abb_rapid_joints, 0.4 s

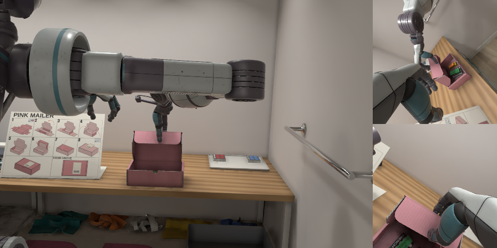R joints 105 87 -91 127 49 -53 56, 615 -408 996, 11 0 -99, 99 -1 11, 34, tips 21 31 153, 30 85 154, 6 85 155. L joints 115 23 -90 123 58 -64 17, 569 -167 1080, 41 10 -91, -15 99 4, 48, tips 21 -24 153, 30 -93 155, 6 -92 154. Torso joints 475. Base. Camera -952 -530 1329, 98 1 -17, 1 -100 3
T_ROB_R: MoveAbsJ [104.7,86.8,-91.5,127.3,48.6,-52.5,55.5], vmax, fine, tool0;
T_ROB_R: g_MoveTo 33.9;
T_ROB_R: Set_thumb [21.1,30.9,153.4];
T_ROB_R: Set_index [30.0,85.0,154.4];
T_ROB_R: Set_middle [5.8,85.4,154.5];
T_ROB_L: MoveAbsJ [115.4,23.4,-89.8,122.6,58.4,-63.7,16.9], vmax, fine, tool0;
T_ROB_L: g_MoveTo 48.1;
T_ROB_L: Set_thumb [21.0,-23.9,153.1];
T_ROB_L: Set_index [30.0,-92.7,155.0];
T_ROB_L: Set_middle [6.0,-92.2,154.2];
Set_torso [475.1];
Set_base [0.0,0.0,0.0];

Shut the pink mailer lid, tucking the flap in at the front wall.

T_ROB_R: MoveAbsJ [99.5,93.0,-94.7,133.7,28.7,-44.4,68.6], vmax, fine, tool0;
T_ROB_R: g_MoveTo 20.3;
T_ROB_R: Set_thumb [21.3,32.1,153.3];
T_ROB_R: Set_index [30.0,84.6,154.3];
T_ROB_R: Set_middle [5.8,83.4,154.5];
T_ROB_L: MoveAbsJ [115.3,23.2,-89.9,122.3,58.6,-63.8,16.7], vmax, fine, tool0;
T_ROB_L: g_MoveTo 48.0;
T_ROB_L: Set_thumb [20.7,-24.1,153.0];
T_ROB_L: Set_index [29.5,-92.8,154.9];
T_ROB_L: Set_middle [6.0,-92.3,154.2];
Set_base [0.1,0.0,0.0];
